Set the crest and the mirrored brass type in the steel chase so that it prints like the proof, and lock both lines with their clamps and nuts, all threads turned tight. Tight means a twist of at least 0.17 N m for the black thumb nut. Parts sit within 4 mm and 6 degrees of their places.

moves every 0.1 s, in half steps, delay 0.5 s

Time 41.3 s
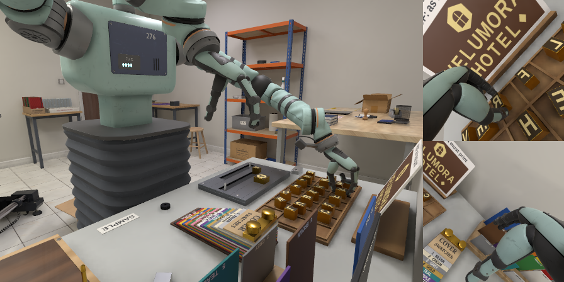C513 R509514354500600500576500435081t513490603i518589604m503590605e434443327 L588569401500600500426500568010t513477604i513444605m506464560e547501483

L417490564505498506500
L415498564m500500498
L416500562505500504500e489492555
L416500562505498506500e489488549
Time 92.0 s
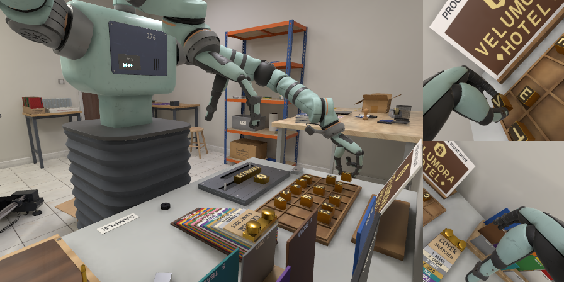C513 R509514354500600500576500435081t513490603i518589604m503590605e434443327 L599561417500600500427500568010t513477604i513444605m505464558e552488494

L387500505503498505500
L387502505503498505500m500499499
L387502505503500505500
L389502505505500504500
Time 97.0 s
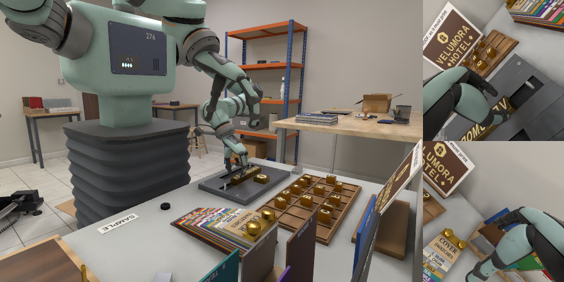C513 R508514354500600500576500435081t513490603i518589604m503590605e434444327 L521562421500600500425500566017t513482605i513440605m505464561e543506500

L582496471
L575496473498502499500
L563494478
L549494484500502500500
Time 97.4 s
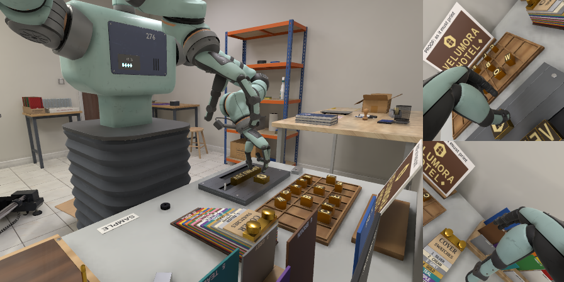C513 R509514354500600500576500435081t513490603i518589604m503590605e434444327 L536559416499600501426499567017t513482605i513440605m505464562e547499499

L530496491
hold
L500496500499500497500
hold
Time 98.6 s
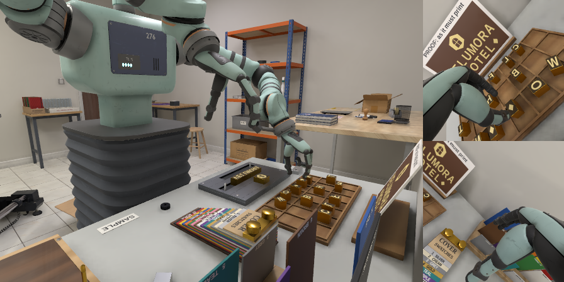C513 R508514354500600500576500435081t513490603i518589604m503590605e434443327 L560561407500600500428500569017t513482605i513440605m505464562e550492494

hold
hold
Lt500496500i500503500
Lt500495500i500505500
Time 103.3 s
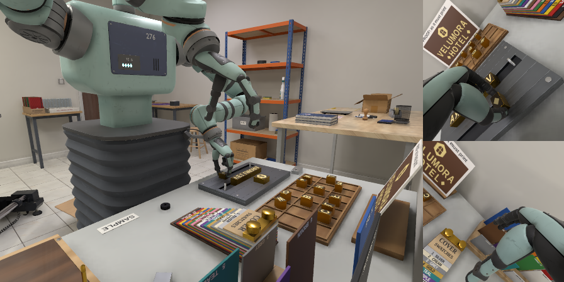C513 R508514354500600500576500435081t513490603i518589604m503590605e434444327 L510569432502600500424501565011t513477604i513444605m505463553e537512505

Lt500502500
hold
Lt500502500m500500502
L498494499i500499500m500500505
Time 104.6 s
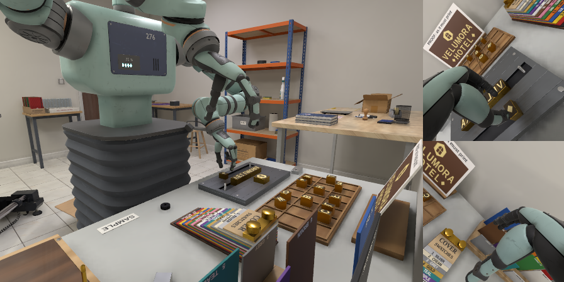C513 R508514354500600500576500435081t513490603i518589604m503590605e434444327 L516561429502600500424501565017t512481604i513440605m505463559e542504504

L591496464
L589496463e514476475
L589496465e513478471
L586496466
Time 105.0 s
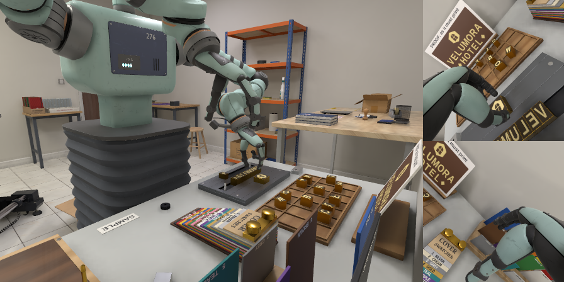C513 R509514354500600500576500435081t513490603i518589604m503590605e434444327 L537558421501600500424501565017t512481604i513440605m505463561e548494502

L577496468
L560494475
L543496482
L521496492
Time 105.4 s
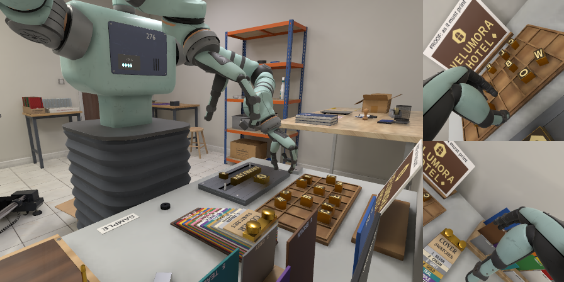C513 R508514354500600500576500435081t513490603i518589604m503590605e434443327 L555558414500600500424500565017t512481604i513440605m505463562e551490498

L504496499
hold
hold
hold
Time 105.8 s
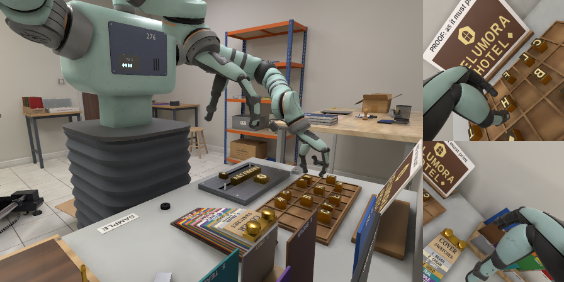C513 R509514354500600500576500435081t513490603i518589604m503590605e434443327 L572558407500600500424500565017t512481604i513440605m505463562e553487492

hold
L496498499
hold
hold
L497498501
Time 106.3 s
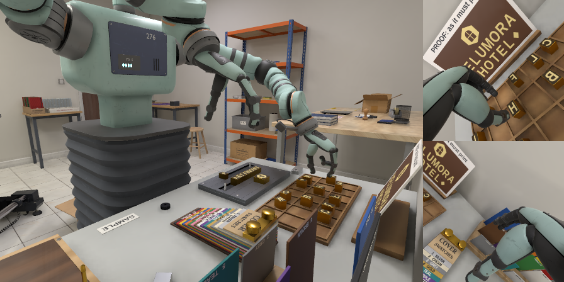C513 R508514354500600500576500435081t513490603i518589604m503590605e434443327 L575558406501600500424500565017t512481604i513440605m505463562e553487491

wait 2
L497510501
L497524501
L497534501
L497536501
L497532501500500500500
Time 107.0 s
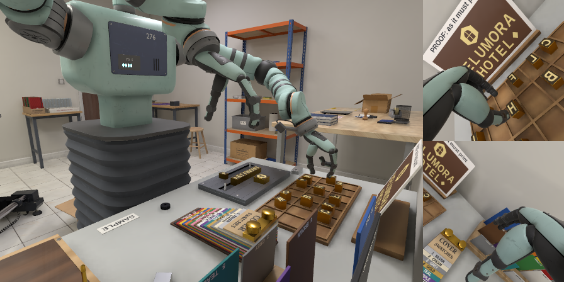C513 R508514354500600500576500435081t513490603i518589604m503590605e434443327 L575558405501600500424500565017t512481604i513440605m505463562e553487491

L497524501
L496512499
hold
L497496501
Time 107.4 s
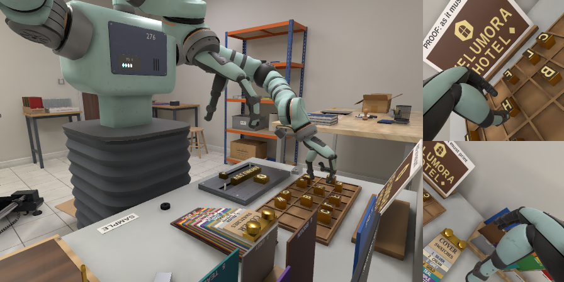C513 R508514354500600500576500435081t513490603i518589604m503590605e434443327 L575565405500600500424500565017t512481604i513440605m505463562e551492489

hold
hold
hold
hold
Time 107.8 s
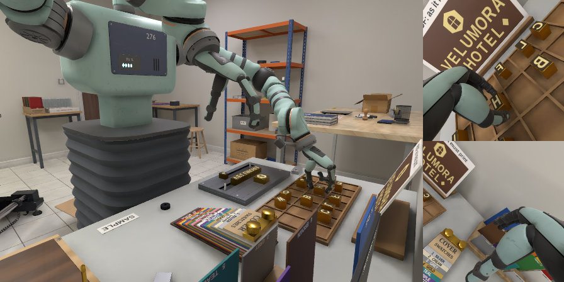C513 R509514354500600500576500435081t513490603i518589604m503590605e434443327 L575570405500600500424500565017t512481604i513440605m505463562e550494488

L500496500
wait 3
Lt500496500i500504500
hold
Lt500496500i500504500
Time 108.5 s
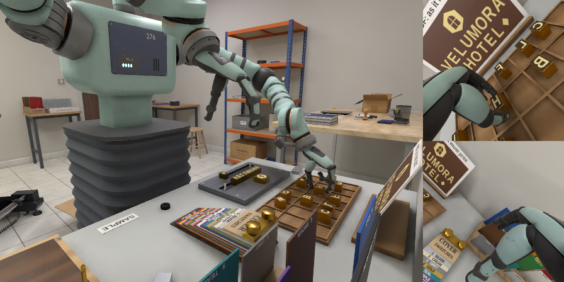C513 R508514354500600500576500435081t513490603i518589604m503590605e434443327 L575569405500600500424500565017t512481604i513440605m505463562e550494488

hold
Lt501494499i501507499m500500499
Lt501489497i502511497m500500497
L497482501t501488497i502512497e505486497
L497454501t501486496i501513496m500500497
L481440509i501513496m500500497
L446448525501500503500t501487497
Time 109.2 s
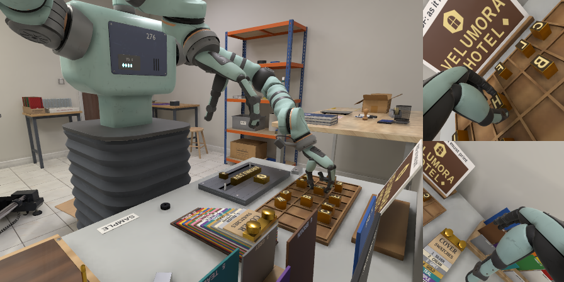C513 R508514354500600500576500435081t513490603i518589604m503590605e434443327 L575569405500600500424500565013t512479604i513443605m505463562e550494488

L423464539503500503500m500500497
L410480545503500505500
L404490545505500506500e495500530
L403496547m500500498e495502524
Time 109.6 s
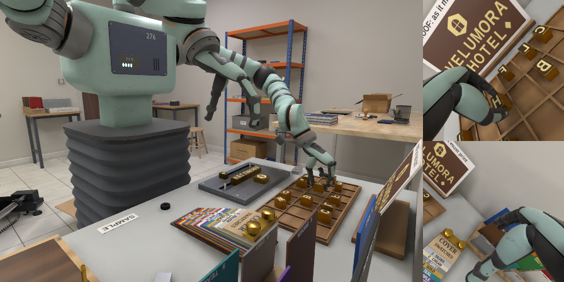C513 R509514354500600500576500435081t513490603i518589604m503590605e434443327 L575565406500600500424500565011t513477604i513444605m505463559e551491489

L404500545505500504500
L402502547505500506500
L403502547505500506500m500499499
L403504547505500506500
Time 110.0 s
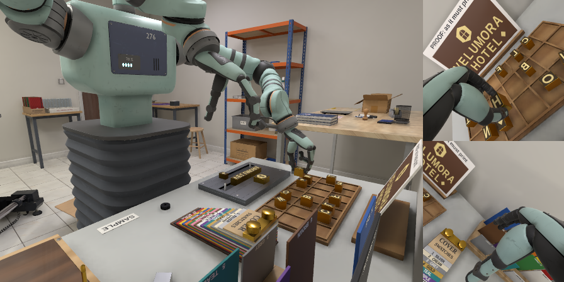C513 R508514354500600500576500435081t513490603i518589604m503590605e434443327 L558557414498600502424497565011t513477604i512444605m506463555e551488499

L406508546e482534509
L411512543503502503500
L431520533503502503500
L461530517503500503500
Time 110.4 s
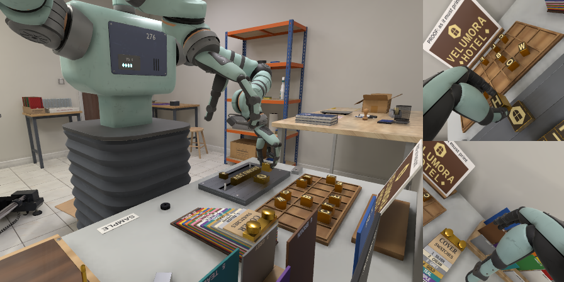C513 R509514354500600500576500435081t513490603i518589604m503590605e434444327 L537558425495600504424494565011t513477604i512444605m506463554e549491505

L483528507
hold
hold
hold
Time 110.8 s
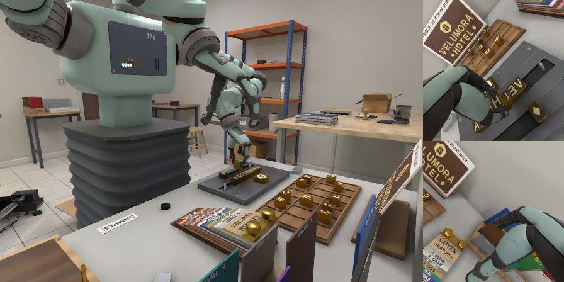C513 R508514354500600500576500435081t513490603i518589604m503590605e434444327 L517560434493600507425490565011t513477604i512444605m506462553e544500507

hold
L497502501
L497508501499502502500
L498508499
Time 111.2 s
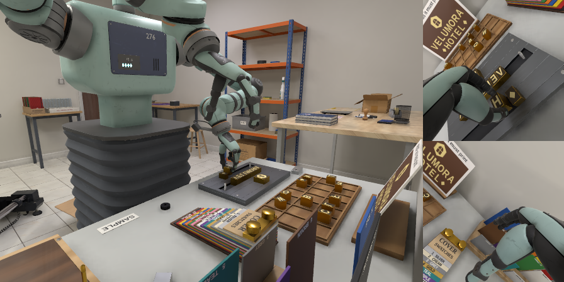C513 R509514354500600500576500435081t513490603i518589604m503590605e434444327 L514565436492599508425489565011t513477604i512444605m506462553e543503507

L498504499
L498502499499500497500
L499500497495500494500
L498500499492500491500
L495502503490500491500
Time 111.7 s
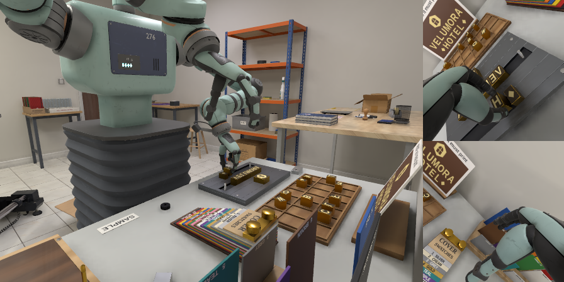C513 R508514354500600500576500435081t513490603i518589604m503590605e434444327 L514567436491599508425488566011t513477604i512444605m506462553e542503507

L494502500492500491500e493510502
L492500498494500494500
L492498498
L494498498
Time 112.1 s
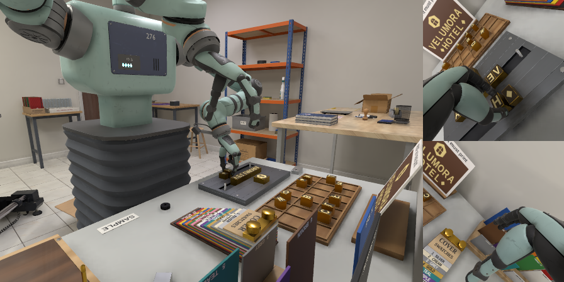C513 R509514354500600500576500435081t513490603i518589604m503590605e434444327 L514568435493600506425490566011t513477604i512444605m506462553e542504508

hold
hold
Lt501490497i502509498
L496498499t500496499i500503499
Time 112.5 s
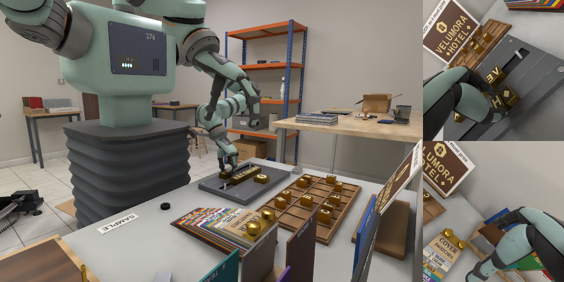C513 R509514354500600500576500435081t513490603i518589604m503590605e434444327 L513569435499600500425499566011t513477604i513445605m506462553e540506509

Lt500501500i500499500
Lt500501500i500499500
Lt500502500i500499500
Lt500503500i500498500
Li500498500
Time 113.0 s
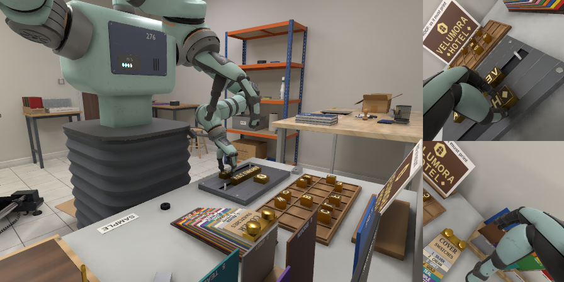C513 R509514354500600500576500435081t513490603i518589604m503590605e434444327 L513569435499600500425499566011t512477604i513445605m506462553e539507509

hold
L499492502501498498500t501501500m500501504
L501470498501496498500i500499500m500500505
L507450492500490500500m500500505
L526454470500468500500m500500505e499514470
L545468449500446500500m500500502e486542445
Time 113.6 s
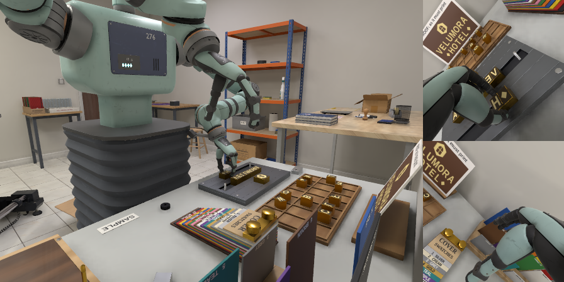C513 R508514354500600500576500435081t513490603i518589604m503590605e434444327 L513569435499600500425499566016t512481604i512441605m506462553e539507508

L556480440501436498500m500500502e470560434
L559488439501432498500m500500502e458568428
L560492435499432497500e434578423
L560494435499432497500e402588413
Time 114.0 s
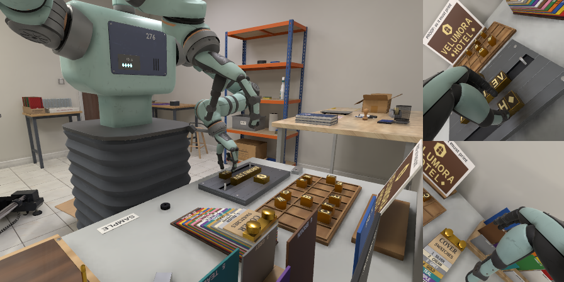C513 R508514354500600500576500435081t513490603i518589604m503590605e434444327 L514563434499600500422499563018t513482604i512440605m506462557e539507508

L559496439499430497500e382578396
L556498440499430496500m500501501e391546380
L553498443501434496500e419510376
L550498448501440498500
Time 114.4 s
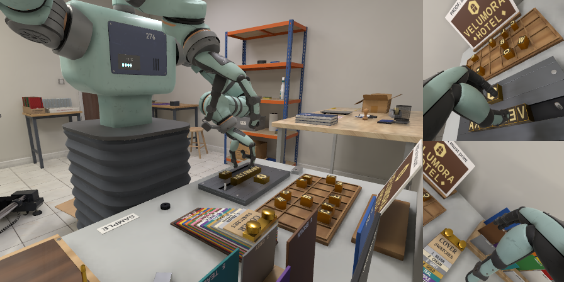C513 R509514354500600500576500435081t513490603i518589604m503590605e434444327 L526558422499600500402499522018t513482604i512439605m506463561e534518495

L540500458501452498500
L529498469499466496500
L515496486499480496500
hold
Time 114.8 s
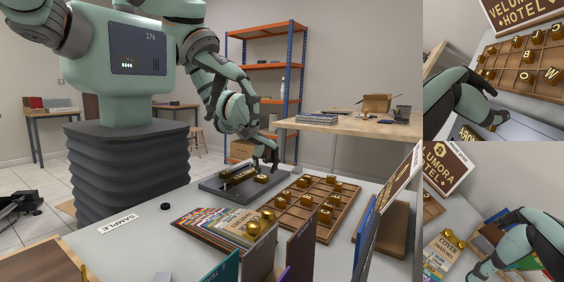C513 R508514354500600500576500435081t513490603i518589604m503590605e434443327 L541558406499600499407499464017t513482604i512439605m506463562e507533465

hold
hold
hold
hold
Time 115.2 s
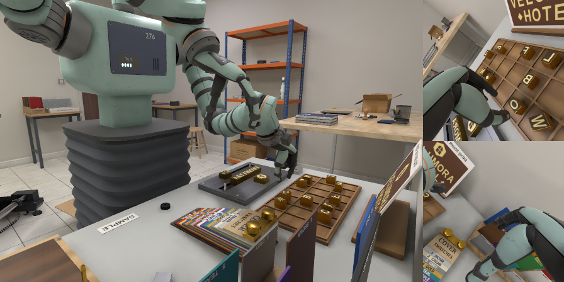C513 R508514354500600500576500435081t513490603i518589604m503590605e434443327 L549558397499600500423500436017t513482604i512439605m506464563e505528451

L499498502
L499498502
hold
hold
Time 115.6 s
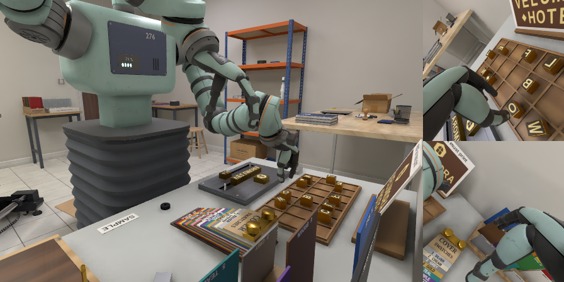C513 R508514354500600500576500435081t513490603i518589604m503590605e434443327 L549558397500600500424500435017t513482604i512439605m506464563e505528451

L499510504
L501526504
L501534503e507500504
L501536503e501502503
L499532502
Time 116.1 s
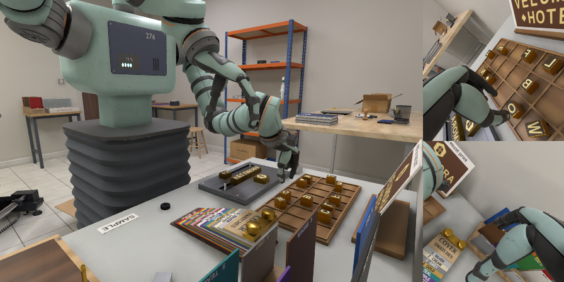C513 R508514354500600500576500435081t513490603i518589604m503590605e434443327 L549558397500600500424500435017t513482604i512439605m506464563e505528451

L497524501
L497512501
hold
hold
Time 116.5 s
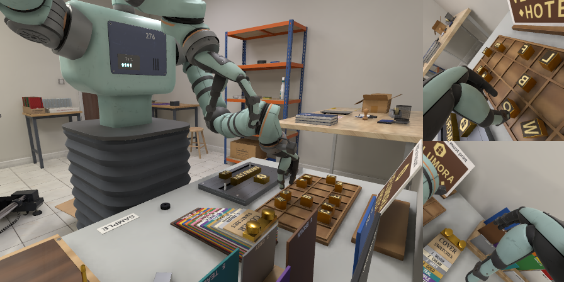C513 R508514354500600500576500435081t513490603i518589604m503590605e434443327 L550565397500600500424500435017t513482604i512439605m506464563e506528452

hold
hold
Lt500495500i500505500
hold
